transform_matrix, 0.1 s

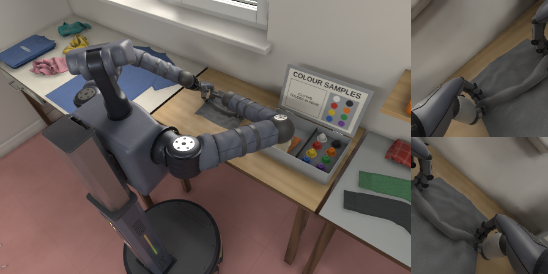R 569 -88 15, 1 2 -100, 100 3 1, 3, tips 15 39 123, 23 57 125, 6 57 124, -10 41 61, -22 40 55. L 582 116 15, 0 -3 -100, -99 11 -1, 10, tips 15 -36 124, 24 -62 125, 6 -60 125, -10 -41 65, -22 -40 58. Base. Camera -259 -649 1006, 47 47 -75, 61 -79 -11
right matrix: -0.026 1.000 0.008 0.569 1.000 0.025 0.017 -0.088 0.017 0.008 -1.000 0.015; gripper: 0.003; thumb: 0.015 0.039 0.123; index: 0.023 0.057 0.125; middle: 0.006 0.057 0.124; ring: -0.010 0.041 0.061; little: -0.022 0.040 0.055
left matrix: -0.106 -0.994 0.004 0.582 -0.994 0.106 -0.026 0.116 0.026 -0.007 -1.000 0.015; gripper: 0.010; thumb: 0.015 -0.036 0.124; index: 0.024 -0.062 0.125; middle: 0.006 -0.060 0.125; ring: -0.010 -0.041 0.065; little: -0.022 -0.040 0.058
base: 0.000 0.000 0.000

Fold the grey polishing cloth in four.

right matrix: -0.026 1.000 0.006 0.569 1.000 0.025 0.016 -0.088 0.016 0.007 -1.000 0.013; gripper: 0.006; thumb: 0.015 0.036 0.123; index: 0.023 0.058 0.125; middle: 0.006 0.058 0.125; ring: -0.010 0.041 0.062; little: -0.021 0.040 0.056
left matrix: -0.106 -0.994 0.002 0.582 -0.994 0.106 -0.026 0.117 0.026 -0.005 -1.000 0.013; gripper: 0.013; thumb: 0.015 -0.035 0.124; index: 0.024 -0.063 0.125; middle: 0.006 -0.061 0.125; little: -0.021 -0.040 0.058
